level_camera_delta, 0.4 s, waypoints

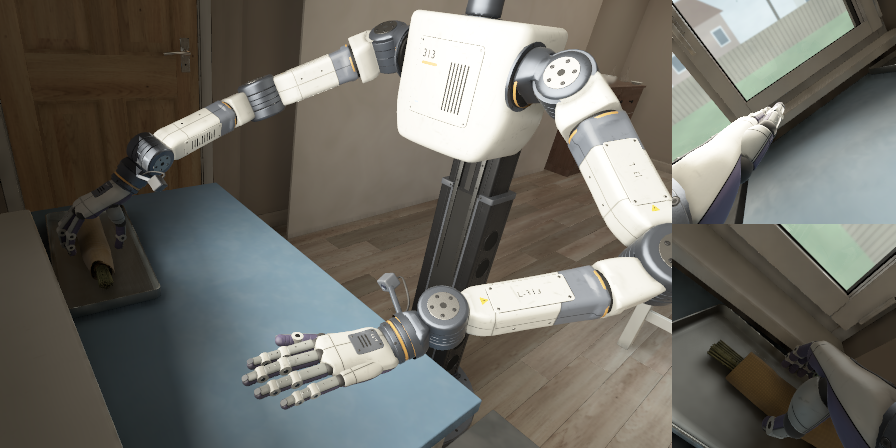R -443 512 792, -11 99 -8, -77 -13 -62, 72, tips 15 3 124, 21 91 125, 4 90 125, -12 91 122, -27 90 109. L 10 492 439, -50 86 -12, 77 51 38, 30, tips 55 -104 74, 26 -144 97, 4 -153 102, -18 -145 98, -40 -123 85. Base. Camera 556, 5 45 89, 99 -11 0

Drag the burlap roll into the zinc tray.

R554424544500500500501t500499500i500500501m500500500r500499500l499503499 L500500500500500500501t500500500i500500500m500499500r500500500l500500500 B500500500
